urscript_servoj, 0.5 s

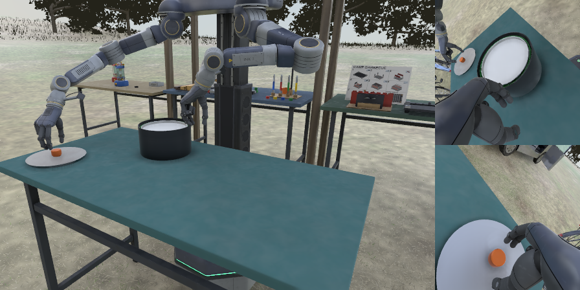R joints 44 68 -102 41 113 -36 -48, 634 -333 60, -1 1 -100, 87 48 0, 65, tips 15 7 125, 24 86 125, 6 87 125, -10 40 66, -21 39 60. L joints 67 68 -107 117 76 -62 -31, 332 139 156, -2 17 -99, -15 97 17, 40, tips 15 -19 124, 24 -74 125, 7 -74 126, -10 -40 66, -21 -39 60. Torso joints 679. Base. Camera 1143 828 426, -76 -56 -32, -59 81 0
servoj([0.7731, 1.1875, -1.7785, 0.7156, 1.9713, -0.6341, -0.8335]) # right
rq_move(83) # right
set_thumb([0.015, 0.007, 0.125]) # right
set_index([0.024, 0.086, 0.125]) # right
set_middle([0.006, 0.087, 0.125]) # right
set_ring([-0.010, 0.040, 0.066]) # right
set_little([-0.021, 0.039, 0.060]) # right
servoj([1.1723, 1.1824, -1.8677, 2.0429, 1.3264, -1.0790, -0.5399]) # left
rq_move(149) # left
set_thumb([0.015, -0.019, 0.124]) # left
set_index([0.024, -0.074, 0.125]) # left
set_middle([0.007, -0.074, 0.126]) # left
set_ring([-0.010, -0.040, 0.066]) # left
set_little([-0.021, -0.039, 0.060]) # left
set_torso([0.679])
set_base([0.000, 0.000, 0.0000])

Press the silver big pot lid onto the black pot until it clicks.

servoj([0.7681, 1.1761, -1.7698, 0.7005, 1.9732, -0.6339, -0.8497]) # right
rq_move(88) # right
set_thumb([0.015, 0.009, 0.125]) # right
set_index([0.024, 0.083, 0.125]) # right
set_middle([0.006, 0.084, 0.125]) # right
set_ring([-0.010, 0.040, 0.067]) # right
servoj([1.1685, 1.1823, -1.8664, 2.0442, 1.3238, -1.0800, -0.5335]) # left
set_index([0.024, -0.074, 0.126]) # left
set_middle([0.007, -0.075, 0.126]) # left
set_ring([-0.010, -0.040, 0.067]) # left
set_little([-0.021, -0.039, 0.059]) # left
set_base([0.000, 0.002, -0.0004])
